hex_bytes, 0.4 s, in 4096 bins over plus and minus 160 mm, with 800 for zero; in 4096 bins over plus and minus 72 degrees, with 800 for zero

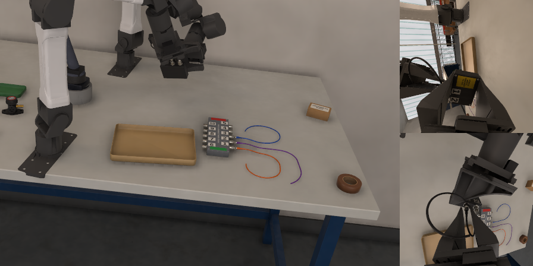R -27 517 1284, 30 90 31, 91 -36 19, 17. L -39 567 1313, -26 39 -88, 28 91 32, 49. Camera 693, 6 51 86, 99 -11 0

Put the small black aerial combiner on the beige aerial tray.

80C8047FB8068016DAC7380080080080080080067D
